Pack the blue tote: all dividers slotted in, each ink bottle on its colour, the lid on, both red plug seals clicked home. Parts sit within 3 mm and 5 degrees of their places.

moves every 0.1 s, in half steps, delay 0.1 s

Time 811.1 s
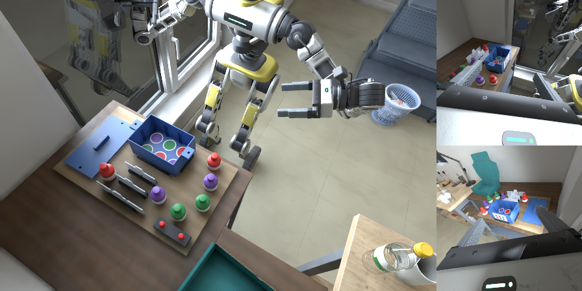C558 R439627443503535406400503498110e426678507 L550630369407532520527517595110e626666400

hold
B500500504
B500500514
B500500527
L502500499 B500500540
R501500497 B500500551
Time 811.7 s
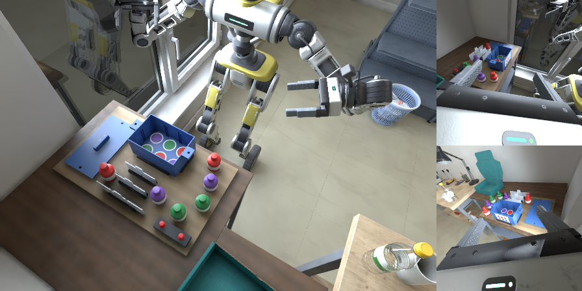C558 R442627438508535407400503492110e425678502 L557630370406532515521517596110e629666404

L503500501 B500500560
B500500567
B500500571
B500500573
B500500572
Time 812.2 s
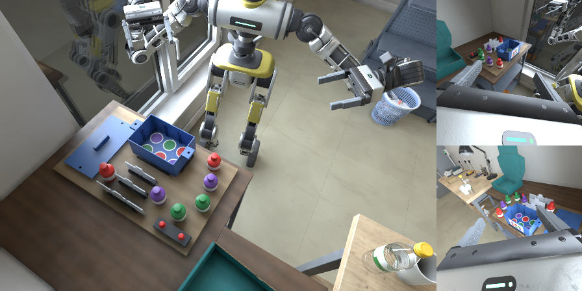C558 R458627415531535412405503468110e426678475 L586630378406532491497517598110e647666427

B500500569
L500500500 B500500563
B500500555
B500500545
B500500533
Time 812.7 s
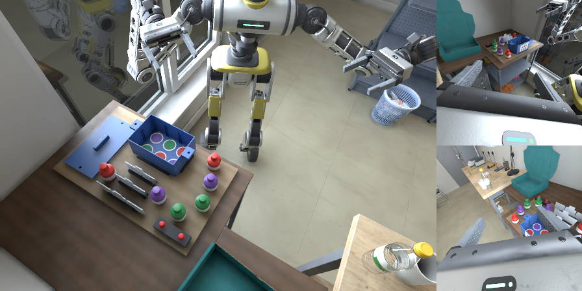C558 R479627398551535422416503446110e433678447 L612630393410532469473517595110e660666456

L497500499 B500500520
R498500501 B501500507
L497500499 B510500493
R498500501 B526500479
B541499468
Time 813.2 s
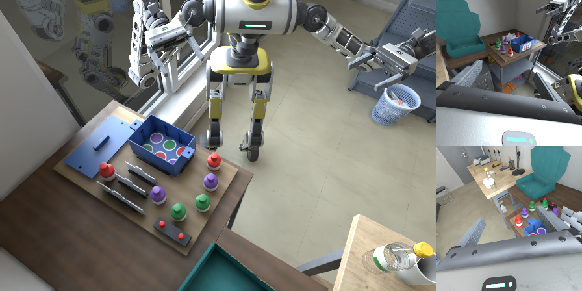C558 R482627394554535423418503443110e436678439 L615630393412532466470518594110e662666462

L499504492 B550498462
R497502499 B552498460
B547498463
B536499471
B520500484
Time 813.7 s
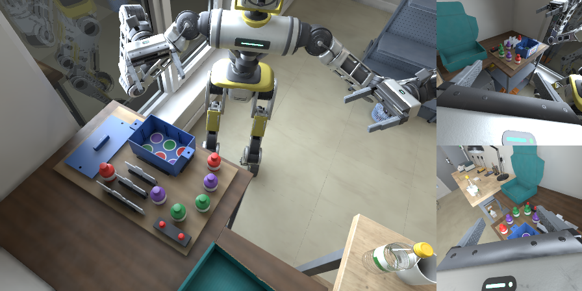C558 R468627376543535417410503456110e429678429 L599630356408532479484517597110e656666420

R503498503
hold
hold
hold
hold
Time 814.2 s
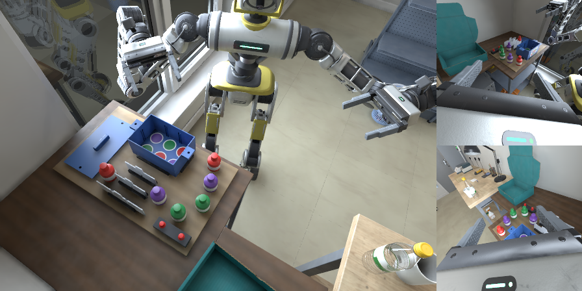C558 R467627374541535416410503457110e428678427 L598630353407532480485517597110e654666412

hold
R491516482507494506460e484494524
R477536459513488512460e478490532
R469550443517484517460
R464556437521480520460
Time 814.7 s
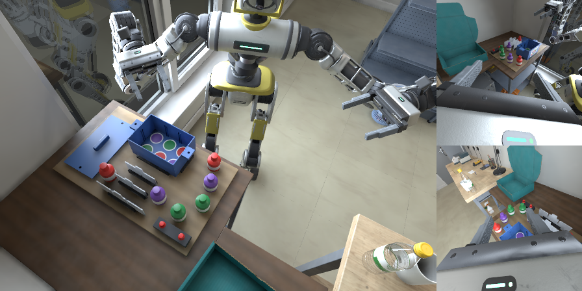C558 R463632368544543421412501452056e425677430 L597630353407532480485517597110e654666412

R463560433522480523500
R461560434522480523500
R461558434522480523500e486458475
R460558432522480523500e486452471
R458560433521480522500
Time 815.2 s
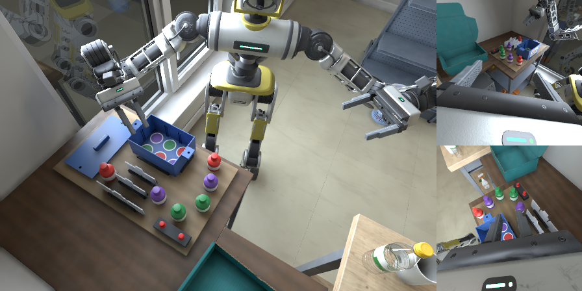C558 R453649350546568442424495435030e421669427 L597630352407532480485517597110e654666412

R458558433521480522500e505456448
R458558433522480523500e513452441
R456556433522480523500
R461552440522480523500
R466548447522480523500
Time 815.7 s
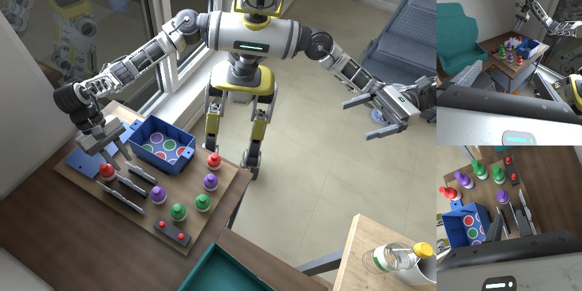C558 R441665332539586468440497420030e424656413 L597630353407532480485517597110e654666412

R470546452516482519500
R477548458512488515500
R484548470506494509500
R491542482501498504500
R494526491
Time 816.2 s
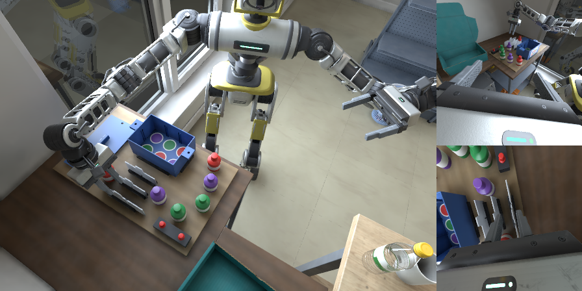C558 R434678321530594483450501414030e434647398 L598630352407532480485517597110e654666412

hold
hold
hold
hold
hold
R502518499
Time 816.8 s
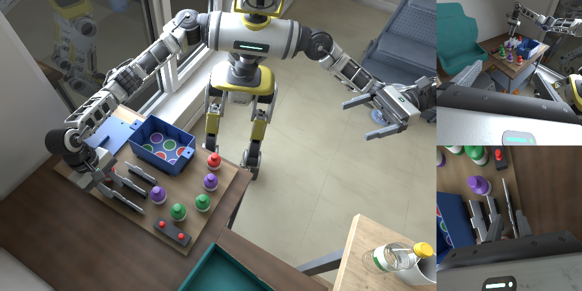C558 R434680321530594483450501414030e435647397 L597630352407532480485517597110e654666412

R502536499
R502544499
R500538500
R500528500
R500516500
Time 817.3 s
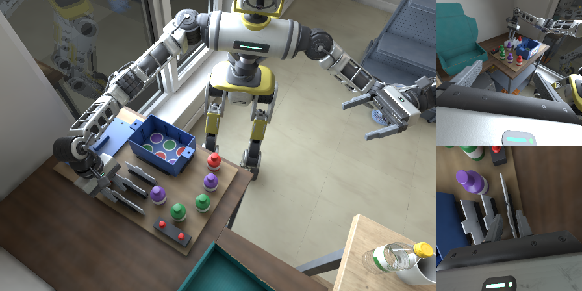C558 R434689321530594483450501414030e435651398 L597630352407532480485517597110e654666412

R500508500
hold
hold
R500500500499500503470
hold
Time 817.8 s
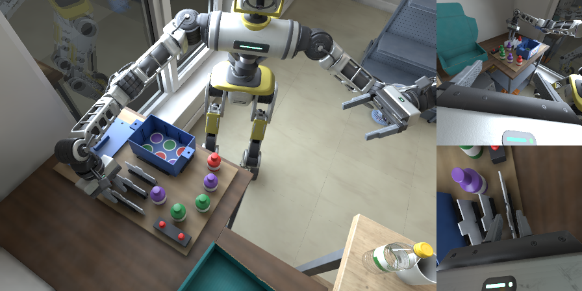C558 R434691321530594483450500414028e435652399 L597630352407532480485517597110e654666412

R500502500500500500500
hold
hold
hold
R500480500
R500454500
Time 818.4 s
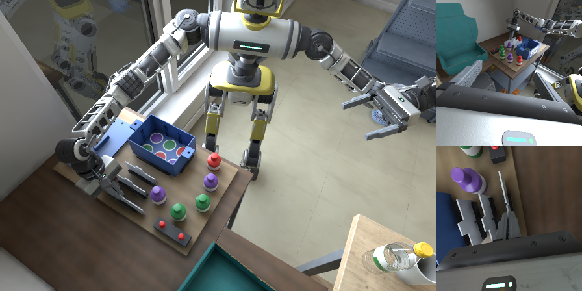C558 R434691321529594483450500414002e435652399 L597630353407532480485517597110e654666412

R501430504
R506416510
R516414528
R525420546
R537440565e453498549
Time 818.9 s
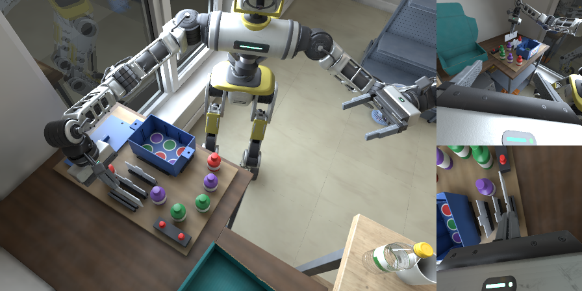C558 R436672323529594483450500414002e432646399 L597630352407532480485517597110e654666412

R546462579e440490565
R549484586e443494572
R551496590e453500570
R553502591
R552500589
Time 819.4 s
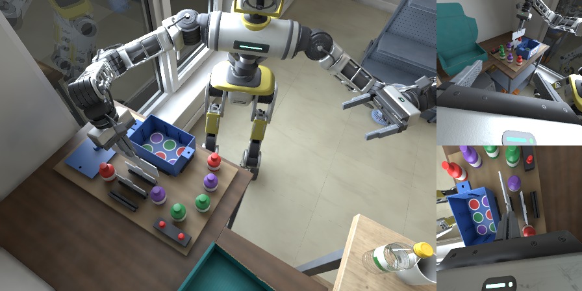C558 R448663344528594482449499414002e418645416 L597630352407532480485517597110e654666412

R552500587
R548502584
R537506565
R525506542
R514504520
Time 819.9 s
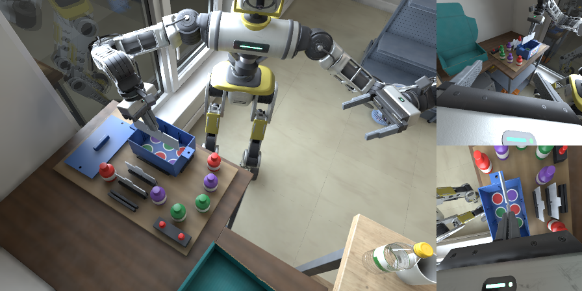C558 R460663367528594482450499414002e412645431 L597630353407532480485517597110e654666412

hold
R500502500502500499500
hold
R500502500
R503512501
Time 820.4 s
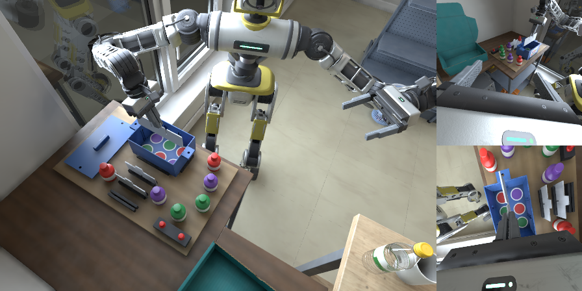C558 R462664369529594484449501414002e411645432 L597630352407532480485517597110e654666412

R502522499
R500524500
R500522500499500498500
R500524500
R500528500
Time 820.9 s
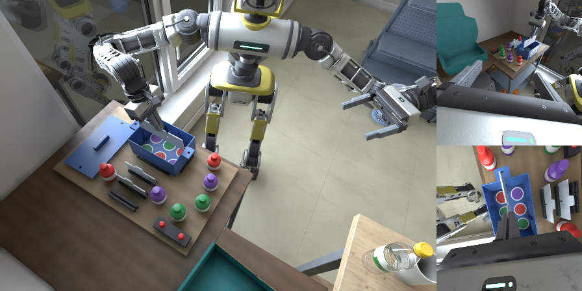C558 R462669369530594484450501414002e411646434 L597630352407532480485517597110e654666412

R500534500
R500536500
R500544500
R501552502
R500550500
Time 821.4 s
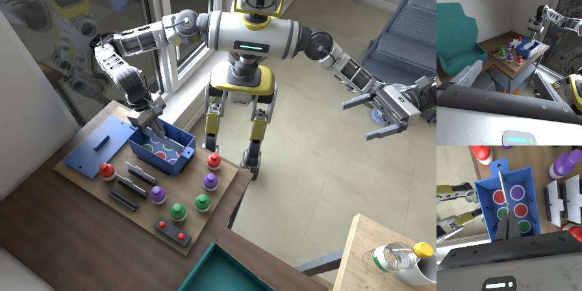C558 R462679369530594483450501414002e411648438 L597630353407532480485517597110e654666412

R500544500
R500534500
R500520500
R500510500
R500506500
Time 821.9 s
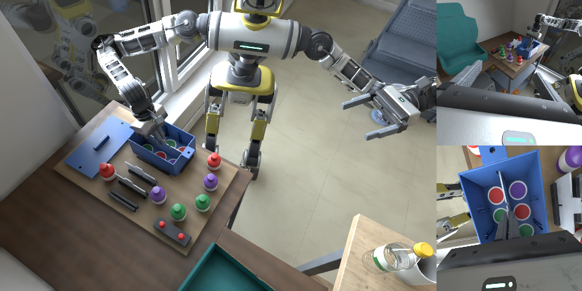C558 R463690369530594483450501414002e411650440 L597630352407532480485517597110e654666412

hold
hold
R500500500500500500500
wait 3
R500500500500500500516
hold
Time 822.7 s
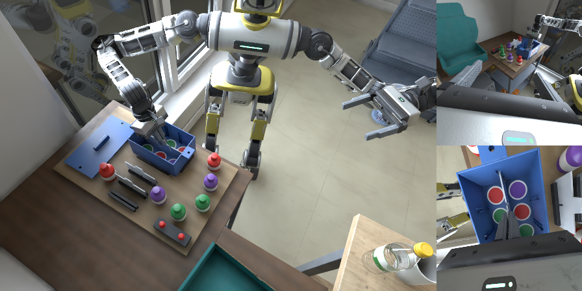C558 R462690369529594483450500414002e411650440 L597630353407532480485517597110e654666412

hold
hold
R500488500
R500462500
R496438495
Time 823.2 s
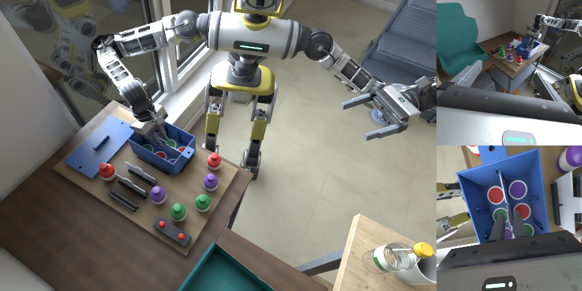C558 R462689369529594483450501414018e411650440 L597630352407532480485517597110e654666412

R484426481
R467436459502500499512
R448466434
R435496418501500502500
R429512414501500504500
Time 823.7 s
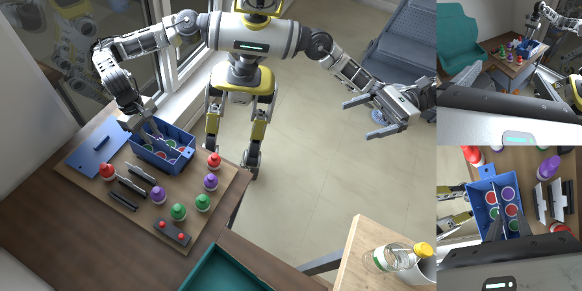C558 R455674361530594484450501414030e413649431 L598630353407532480485517597110e654666412

R439522427
R463534455499500503500
R483536479
R493522492
hold
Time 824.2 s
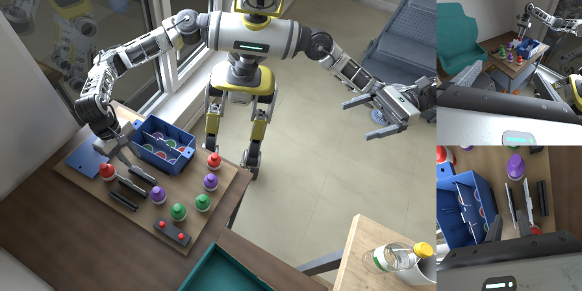C558 R443680345528595485450501413030e417651421 L597630352407532480485517597110e654666412

R500502500
hold
R500508500
R502526499
R502542499501500502500
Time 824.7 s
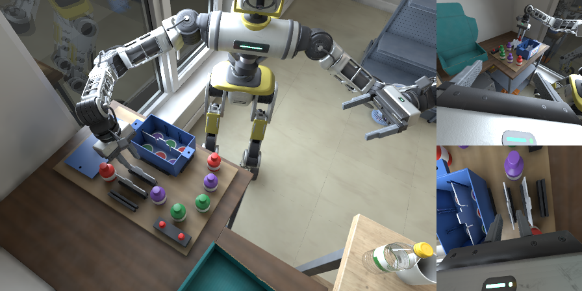C558 R442682345528595484450501414030e417652421 L597630353407532480485517597110e654666412

R500546500
R500540500
R500526500
R500514500
hold
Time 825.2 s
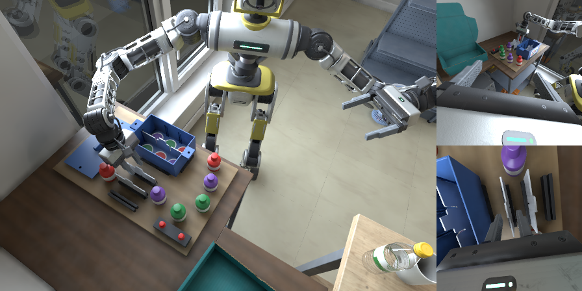C558 R443692345527595485450500414030e417655423 L597630352407532480485517597110e654666412

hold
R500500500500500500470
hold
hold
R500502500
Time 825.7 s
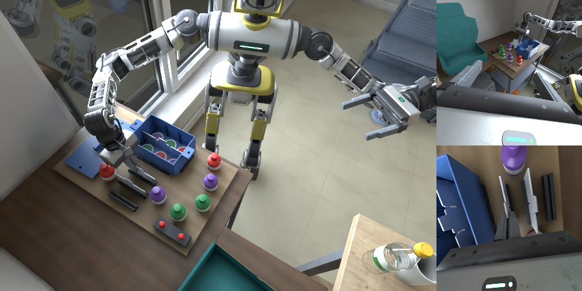C558 R443693345527595485450501414002e417655423 L597630352407532480485517597110e654666412

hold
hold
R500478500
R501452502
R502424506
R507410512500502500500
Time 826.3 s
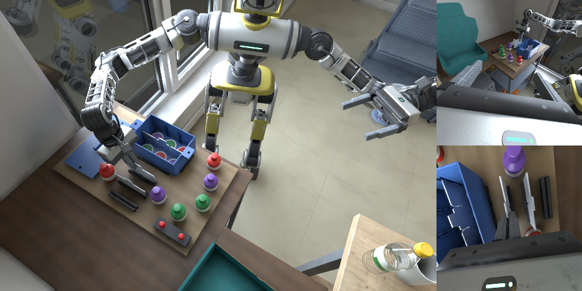C558 R443688345527595485450501414003e417653422 L597630352407532480485517597110e654666412

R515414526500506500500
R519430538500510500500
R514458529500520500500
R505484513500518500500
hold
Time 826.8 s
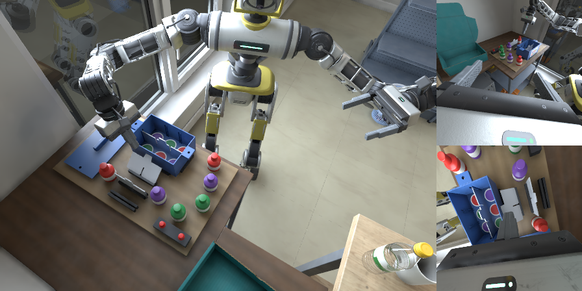C558 R446668352525595481440500420000e415647424 L597630353407532480485517597110e654666412

hold
R500500500500500500530
hold
hold
hold
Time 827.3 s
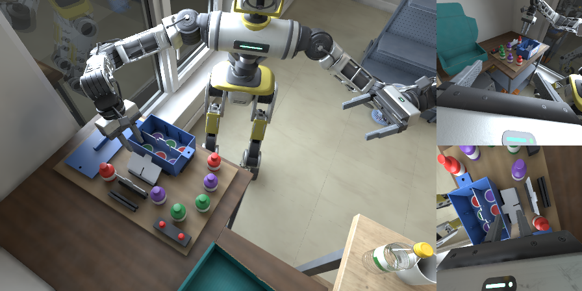C558 R446668352525595481439500421030e415647425 L597630353407532480485517597110e654666412

hold
hold
R500502500503508501500
R502504499504516500500
R502504499504520500500
R502506499505524502500
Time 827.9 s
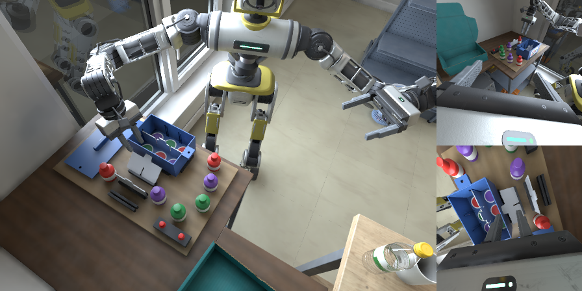C558 R446668352523595481435501424030e415647424 L597630353407532480485517597110e654666412

R503508501507530502500
R503508501509534501500
R503508501512536502500
R503506501512536502500
R503508501509536501500
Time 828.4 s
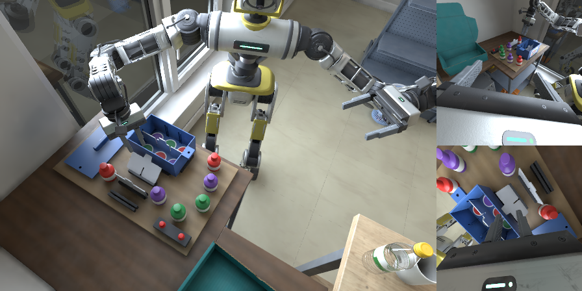C558 R447670352517597483416505447030e415647423 L597630353407532480485517597110e654666412

R501508502509536501500
R501508502510536503500e502490493
R502506499510536503500e500482494
R503506501510538503500
R503506501510538503500e502486493
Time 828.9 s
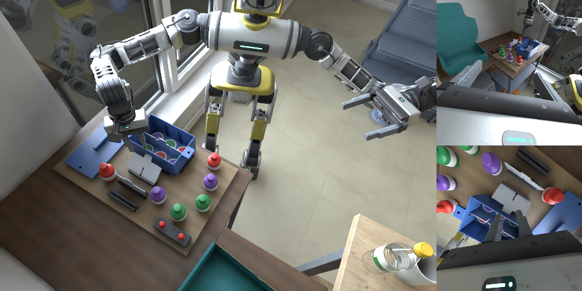C558 R447672352510599487402507479030e416646421 L597630352407532480485517597110e654666412

R503506501509536501500
R501506502509536501500
R501508504509536501500e503492492
R501508502510536503500e502482493
R501506502510536503500e503482490
